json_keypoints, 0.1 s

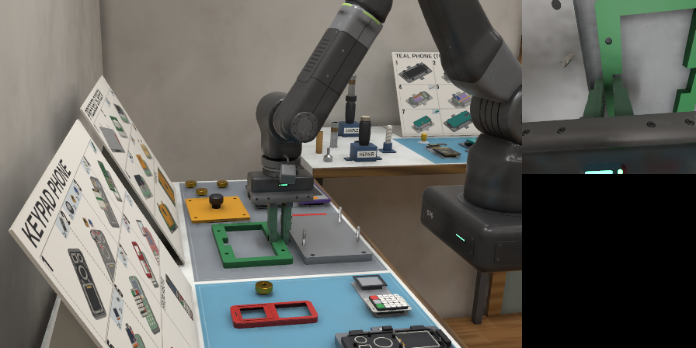R 502 11 13, 0 0 -100, 100 2 0, 10. Base. Camera 717 1020 424, -17 -95 -27, -99 17 2
{"arm": {"points": [501.9, 10.6, 132.9, 486.6, 10.6, 12.9, 517.0, 11.2, 12.9]}, "base": [0.0, 0.0, 0.000]}

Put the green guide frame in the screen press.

{"arm": {"points": [501.7, 10.8, 139.2, 491.8, 11.0, 19.2, 511.8, 11.4, 19.2]}, "base": [0.0, -0.1, -0.001]}
